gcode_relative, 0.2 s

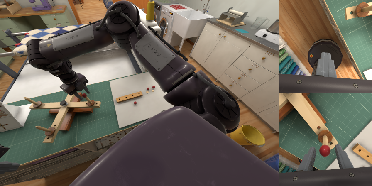R 561 -30 202, -1 0 -100, 29 -96 0, 43. L 384 266 263, 0 0 -100, 50 -86 0, 0. Base. Head -44 54. Camera 109 -49 655, 42 -41 -81, -69 -72 0

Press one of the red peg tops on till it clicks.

T1 G91 G1 X0.0 Y0.0 Z0.0 A0.0 B0.0 C0.0 S42.5
